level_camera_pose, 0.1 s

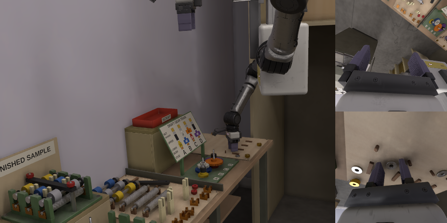R 321 736 2065, 0 100 0, -13 0 99, 38. L 59 26 1225, 0 100 0, 17 0 98, 94. Base. Camera 756, -2 23 97, 100 7 0
R580684766500600500487500599038 L515507556500600500517500598094 B500500500

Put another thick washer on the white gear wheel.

R580686766
